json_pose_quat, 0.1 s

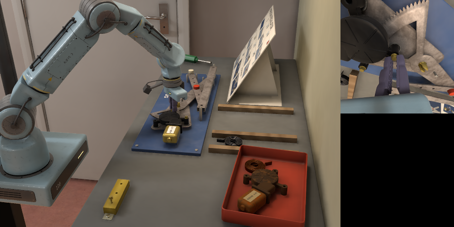R 480 331 55, 0 0 -100, -63 77 0, 8. Base. Camera 768 -1007 727, -19 87 -46, 98 20 -4
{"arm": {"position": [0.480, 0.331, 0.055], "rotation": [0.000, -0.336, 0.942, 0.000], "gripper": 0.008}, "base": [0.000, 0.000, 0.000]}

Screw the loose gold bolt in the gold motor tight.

{"arm": {"rotation": [0.000, -0.309, 0.951, 0.000], "gripper": 0.018}}
